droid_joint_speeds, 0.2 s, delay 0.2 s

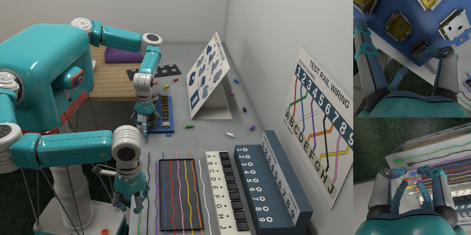R joints 74 71 -65 74 94 -93 -28, 523 -451 166, -1 0 -100, 68 73 0, 33, tips 0 -23 123, 22 0 123, 0 23 123, -23 0 123. L joints 72 34 -76 105 -105 85 101, 390 81 27, 1 0 -100, 96 28 1, 34, tips 0 25 109, 93 0 111, 0 -22 110, -93 0 111. Torso joints 491. Base. Camera 761 -992 870, -17 80 -58, 97 22 2

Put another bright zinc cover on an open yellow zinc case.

[0.00, 0.00, 0.00, 0.01, 0.00, 0.00, 0.01, 0.74, 0.000, 0.000, 0.000, 0.000, 0.000, 0.000, 0.000, 0.000, 0.000, 0.000, 0.000, 0.000, -0.03, 0.34, 0.04, 0.31, 0.06, 0.00, -0.29, 0.72, 0.000, 0.000, 0.000, 0.000, 0.000, 0.000, 0.000, 0.000, 0.000, 0.001, 0.000, 0.005, 0.000, 0.000, 0.000, 0.00]
